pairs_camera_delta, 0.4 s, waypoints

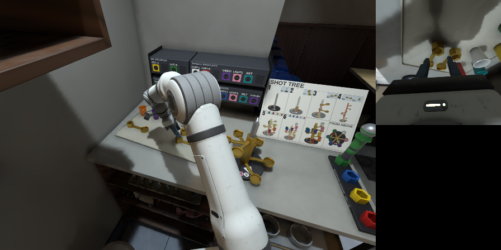R -48 32 829, 41 68 61, -11 -63 77, 44. Base. Head -6 39. Camera 621, 0 -77 -63

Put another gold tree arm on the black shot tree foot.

position x=+2 y=+36 z=+30 rotation rx=+0.2 ry=-0.3 rz=+0.0 | base forward=+0 left=+0 turn_left=+0.0
